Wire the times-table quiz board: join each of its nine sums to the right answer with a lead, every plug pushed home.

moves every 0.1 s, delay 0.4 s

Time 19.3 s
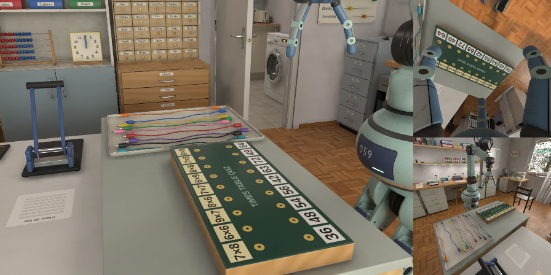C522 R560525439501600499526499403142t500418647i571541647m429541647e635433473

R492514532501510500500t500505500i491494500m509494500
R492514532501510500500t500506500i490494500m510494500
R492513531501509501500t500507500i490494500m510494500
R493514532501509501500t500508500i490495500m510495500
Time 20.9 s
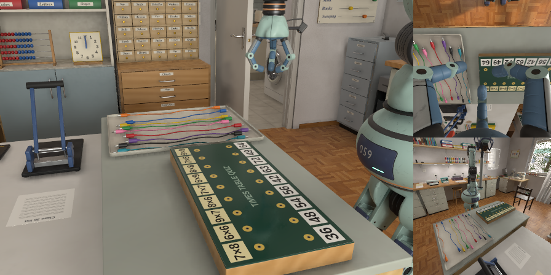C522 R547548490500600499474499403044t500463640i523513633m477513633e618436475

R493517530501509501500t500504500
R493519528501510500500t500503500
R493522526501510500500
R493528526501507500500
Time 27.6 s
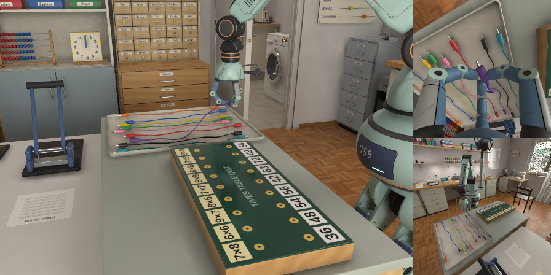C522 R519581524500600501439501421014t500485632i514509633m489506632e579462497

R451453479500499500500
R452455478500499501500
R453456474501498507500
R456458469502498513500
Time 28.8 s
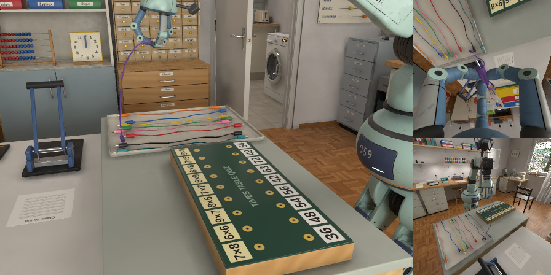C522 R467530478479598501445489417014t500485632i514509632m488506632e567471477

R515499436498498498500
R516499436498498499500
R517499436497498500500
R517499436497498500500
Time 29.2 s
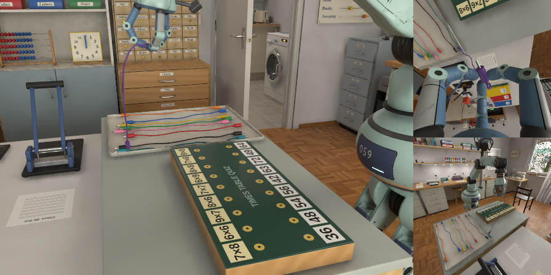C522 R470529448480598498447487416014t500485632i514509632m488506632e568470464

R516500437497499501500
R516500436496499502500
R517499436495498504500
R517502437495498504500
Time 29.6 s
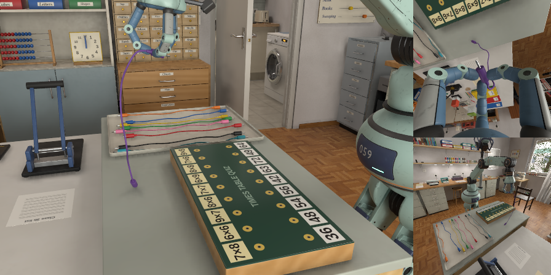C522 R477528420481598494449485415014t500485632i514509632m488506632e572470453

R516511442496498503500
R514525451497498501500
R510545470500499496500
R505559489503500493500
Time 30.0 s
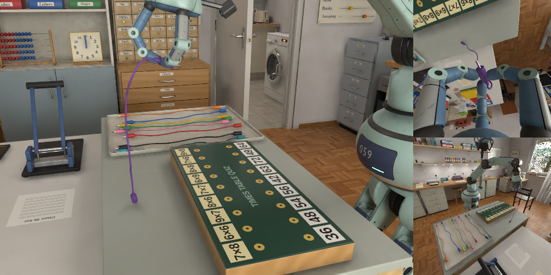C522 R485528392477597489452479415014t500485632i514509632m488506632e575470442

R502566499505500491500
R502566501505500491500
R503566501505500491500
R503566501505500492500t500501500m504501499
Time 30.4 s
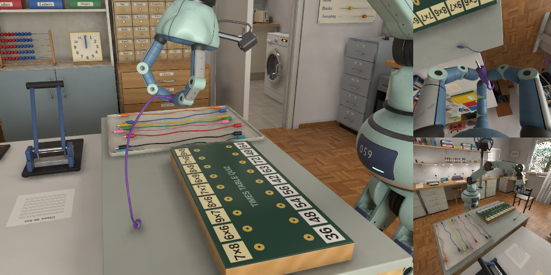C522 R491543374480597488452479415014t500485632i514509632m488506632e576476432

R502561501504500494500
R502555501503500496500
R502546500
R501537500
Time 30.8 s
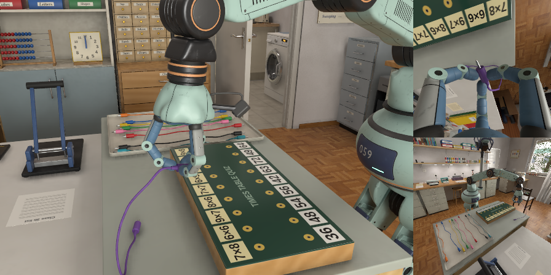C522 R493572375493600496450493413014t500485632i514509632m488506632e569494427

R500526500
R500519500
R500510500
hold
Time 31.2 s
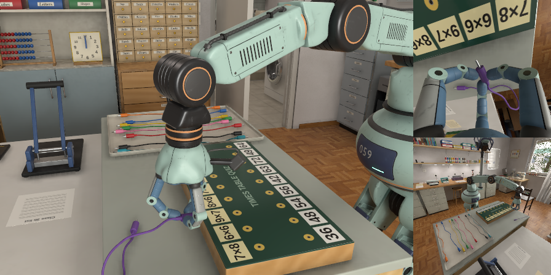C522 R494593375498600499450499413014t500485633i514509632m489506632e565512424

hold
hold
hold
R502503500500500499500t500504497i492496495m506499497
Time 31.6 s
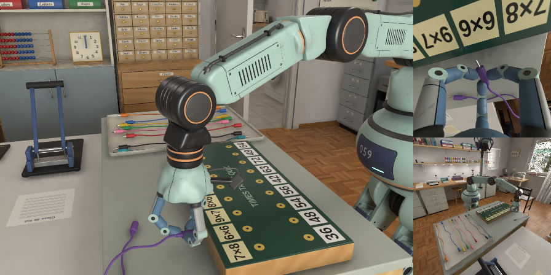C522 R494601375498600499450498413014t500485633i514509632m489506632e565516423

R503506500i491495494m507499496
R504508501501500499500t500504497
R504507501501500499500
R504504501500500500500
R505501501499500501500
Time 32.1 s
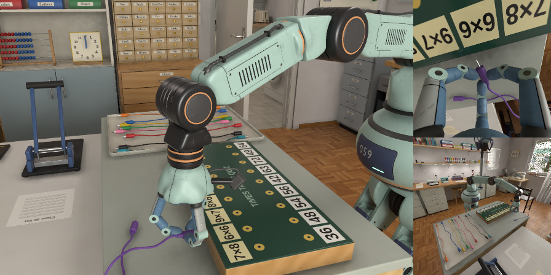C522 R494602375499600499450499413013t500486632i514509632m489506632e565516423

R504497501t500504498i492494496m505497497
R504495501
R504494501
R504494501
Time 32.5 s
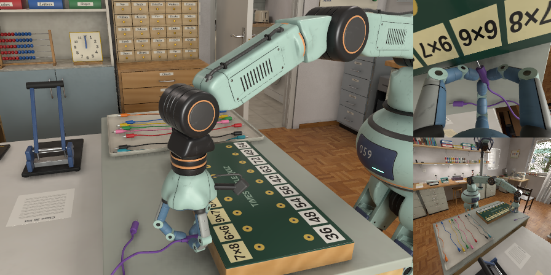C522 R496605376499600500450499413012t500486632i514509632m489506631e565516423

R504494501500500500500
R505494501
R506495501
R507496501
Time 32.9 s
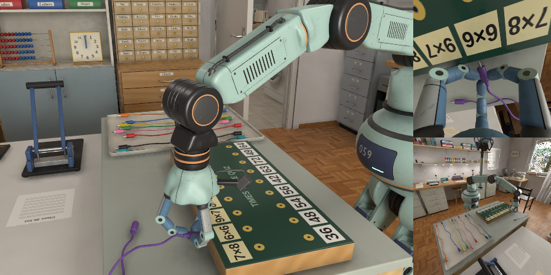C522 R497602376498600499450498413012t500486633i513509633m489505631e565511424

R508497501
R508498501i491493493
Rm507499497
Ri494498496m506499497
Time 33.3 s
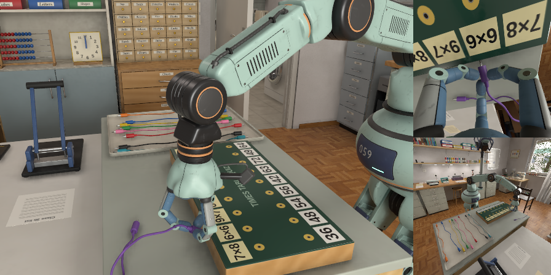C522 R498600377498600499450498413013t500486632i514510633m489505631e566506424

Rt500502499i495499498
Rt500501500i496500499m504498497
hold
hold
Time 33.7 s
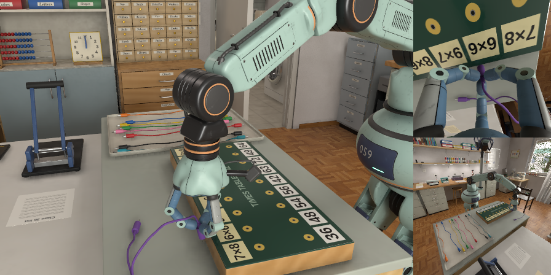C522 R501599377498600499450498413009t500488631i511506631m489505632e567502424

Rm504497497
R500495500t500502499i496499497m505496496
R498486500
R498474499t500503498i495499497m506496495
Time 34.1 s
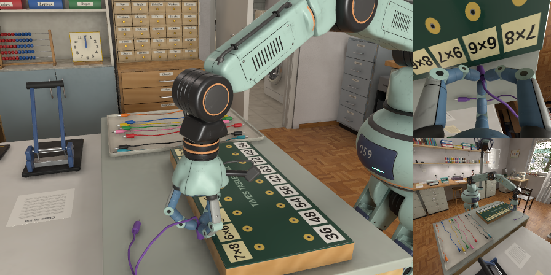C522 R500599377498600499450498413009t500487632i511507632m489505632e567503424

R500464497
R511466492500500499500
R528481486i495498497m506495495
R541494481501500499500m506495494
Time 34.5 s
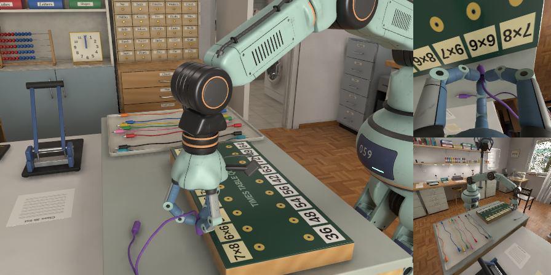C522 R500595377498600499450498413009t500487632i510507632m489505632e567501425

R544498480m507495494
R538502483
R526508489500500499500t500504497i494497496m508495494
R514509494t500504498i495497496m506496495
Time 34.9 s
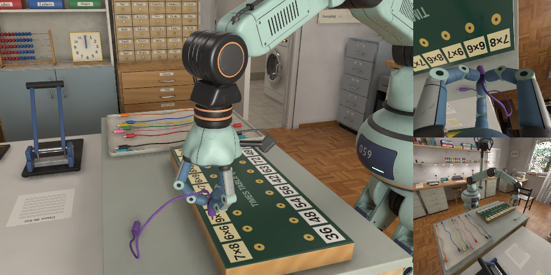C522 R508584373499600499450499413009t500487632i510507632m489505632e572492424

hold
hold
R500500500
Rt500503498i497498498m505498497
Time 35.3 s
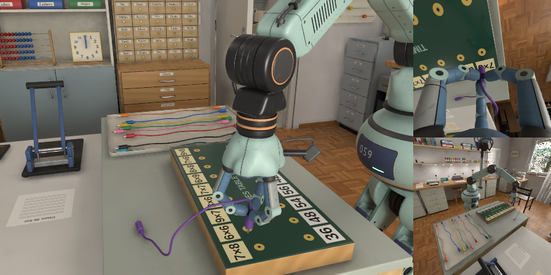C522 R522585366500600500450500413009t500487632i510507632m489504631e579484421

Rt500503498i497496498m504501500
hold
hold
Ri495497497
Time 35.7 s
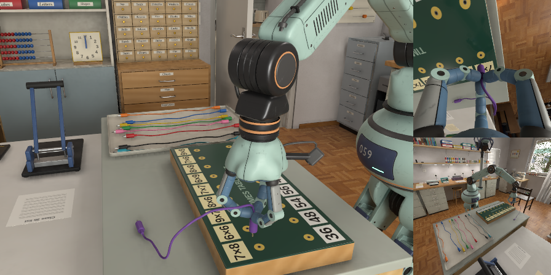C522 R523586366500600500450500413004t500489631i508506630m492501628e579484420

Rt500503499
hold
R504503500i495496497
R510506499m504500499
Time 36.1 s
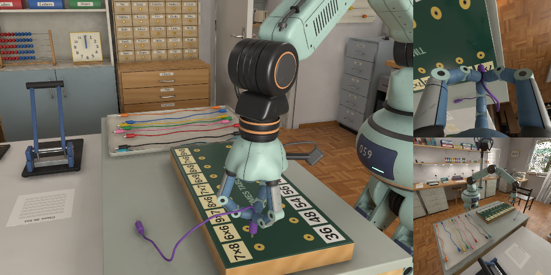C522 R523586366500600500450500413003t500490631i509506631m493502629e579484420

R509508499
R504509500t500503498
R501506500t500504498i494496496m504499498
hold
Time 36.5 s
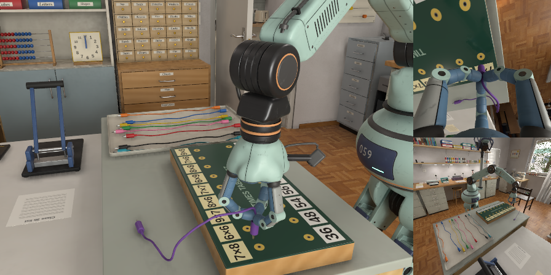C522 R524587366500600500450500413003t500490631i509506632m493502630e579484420

R500500500
hold
hold
R499501501
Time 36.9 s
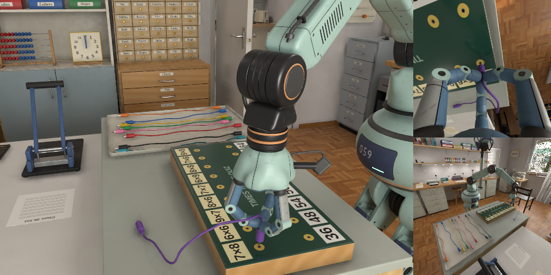C522 R526590366500600500450500413002t500490632i509506632m493502630e580484420

R499503501
R499504501i495496496
R499504500m504500498
R500504500
R500505500
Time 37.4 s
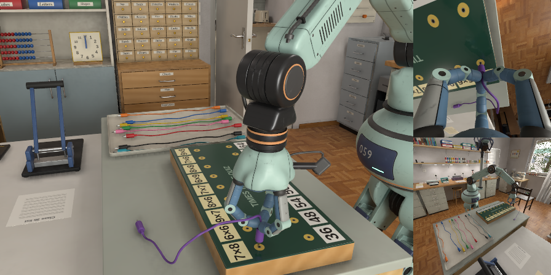C522 R526590366500600500450500413002t500490632i508506632m493502630e580484420

R500504502i494495496m505499498
R501503503t500505497i493494495m506498497
R502502503t500506497i491494494m507497496
Rm507498496
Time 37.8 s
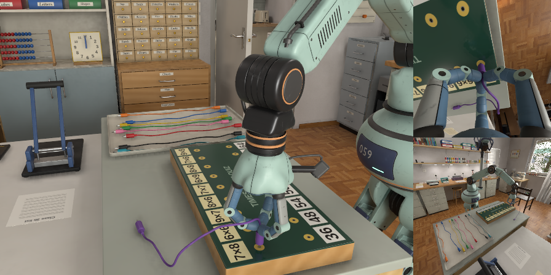C522 R526592366500600500450500413002t500490632i509506632m493502630e579485419

R500501500t500505497i492494495m506498497
Rt500504497i493495495m505499497
Rt500502498i495496497m503500499
R500504500t500502499i496497498m502500500
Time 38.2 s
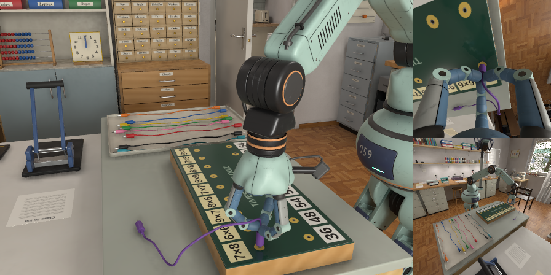C522 R526592367500600500450500413002t500491632i509506632m493502631e580484420

R500506500t500501499i497497498m502501500
R500508500
R500510500t500502499i496497498
R500511500t500503498i495496497m504499498
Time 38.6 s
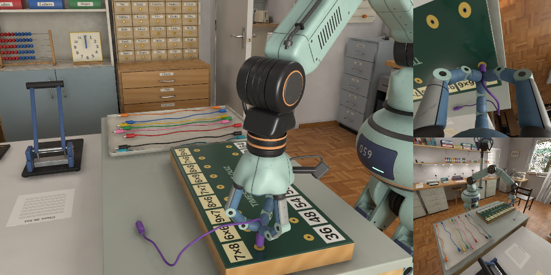C522 R526592367500600500450500413002t500491632i509506632m493502631e580484420

R500512500t500505498i492494496m507497496
R499512500t500508495i489492492m510495492
R500513500t500510494i486491490m512494490
R500514500t500511494i485490489m514493489
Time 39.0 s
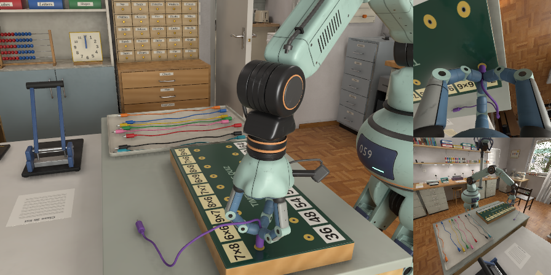C522 R526594367500600500450500413003t500490631i509506632m493503631e579485419

Rt500513492i483489487m516492487
R500510500t500514492i482488486m517491486
R500506500
R500503500
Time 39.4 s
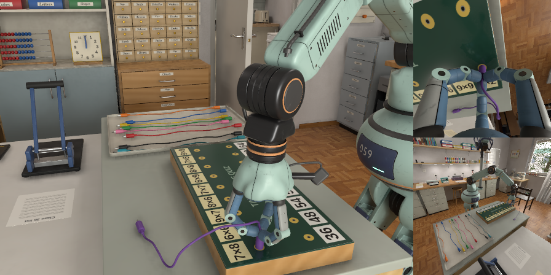C522 R526595367500600499450499413003t500490631i509506631m493503631e579486419

R500501500t500512492i483489487m515492487
R500501500t500510493i485490489m513493489
Rt500508495i488492492m510495492
Rt500506496i491494494m507496494
Rt500504498i494495496m505498497
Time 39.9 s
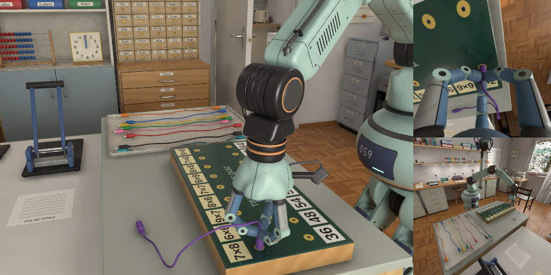C522 R526595367500600500450500413002t500491632i509506632m493503632e579486419

Rm504498497
Rt500501499i497497498m502500498
Rt500494500i504501499m495504500
Rt500489501i509504500m489507500
Rt500488502i510505501m488507501
Rt500492500i510505501m492505501
Ri505502501
Ri501501500
hold
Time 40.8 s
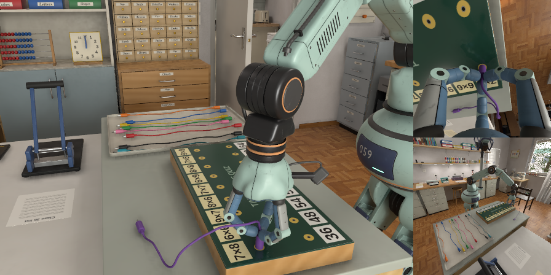C522 R526595367500600500450500413006t500488632i510506632m491505631e579486419

R500499500
hold
R500494500
R500486500
R500476500
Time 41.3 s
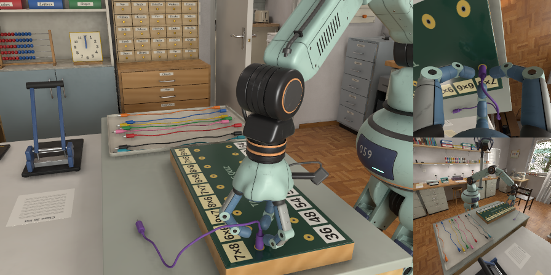C522 R526595367500600500450500413028t500478632i519511633m482511633e579486419

R500469500
R500465500
R500465500
R500471500
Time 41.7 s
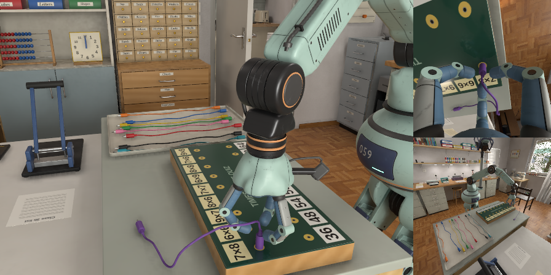C522 R526592367500600500450500413027t500478632i519511633m482511633e580484420

R500478500
R500488501
hold
R500500500
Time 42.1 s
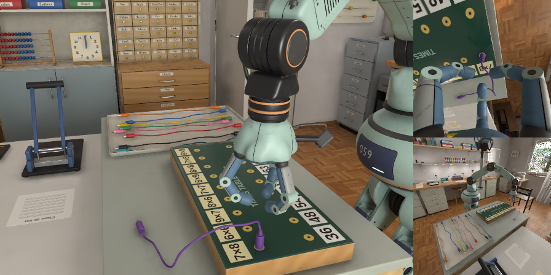C522 R526579367500600500450500413027t500478632i519511633m482511633e583477423

hold
hold
B500503500
B500508500
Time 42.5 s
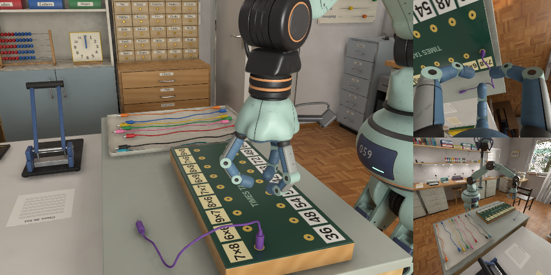C522 R526571367500600500450500413027t500478632i519511633m482511633e584474424

B499515500
B499522499
B499528499
B500531499
B500533499
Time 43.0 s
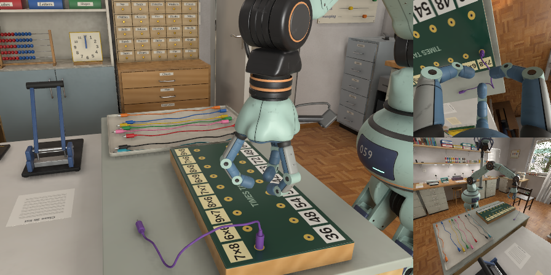C522 R526571366500600500450500413027t500478632i519511633m482511633e584475422

B499533499
B499531499
B499529500
B500525500
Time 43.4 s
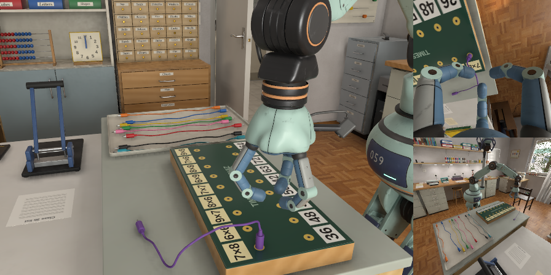C522 R529571355500600500450500413027t500478632i519511633m482511633e587475412

B500519499
B500512499
B500505500
hold
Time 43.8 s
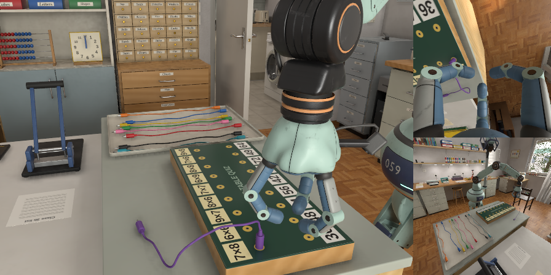C522 R533571342500600500450500413027t500478632i519511633m482511633e591475398

hold
hold
hold
R494500505500496500500
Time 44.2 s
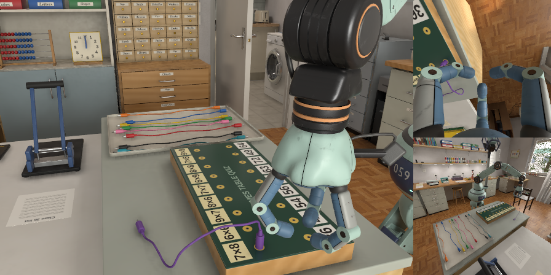C522 R535571336500600500450500414027t500478632i519511633m482511633e593475393

R487501512500490500500
R478501520500484500500
R469501526500478500500
R460502534501472500500
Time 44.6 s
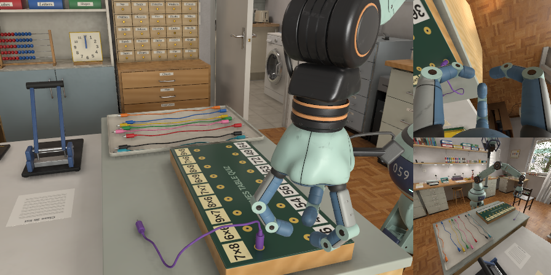C522 R534571337500600500450500414027t500478632i519511633m482511633e593475393

R454503541501467500500
R450503544500464500500
R449503545500462500500
R449503546501462501500
